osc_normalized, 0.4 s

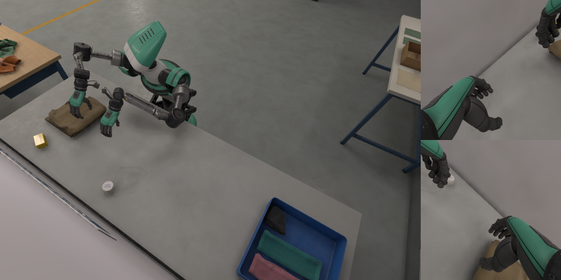R 603 -96 193, 0 0 -100, 99 12 0, 60, tips 15 9 124, 21 84 125, 4 84 125, -13 84 122, -28 87 110. L 608 113 189, 1 0 -100, -100 10 -1, 60, tips 15 -9 125, 21 -84 125, 4 -84 125, -13 -84 122, -28 -87 109. Base. Camera 982 913 1161, -51 -25 -82, -51 86 5

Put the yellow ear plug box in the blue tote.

[0.183, -0.181, 0.002, 0.071, -0.072, -0.146, -0.39, 0.000, -0.020, 0.000, 0.000, 0.018, 0.000, 0.000, 0.021, 0.000, 0.000, 0.021, 0.000, 0.000, 0.017, -0.006, 0.189, 0.184, -0.019, 0.005, -0.059, 0.075, -0.45, -0.001, 0.023, 0.000, 0.000, -0.022, 0.000, 0.000, -0.024, 0.000, 0.000, -0.031, 0.000, -0.001, -0.025, -0.004, 0.000, 0.000, 0.000]
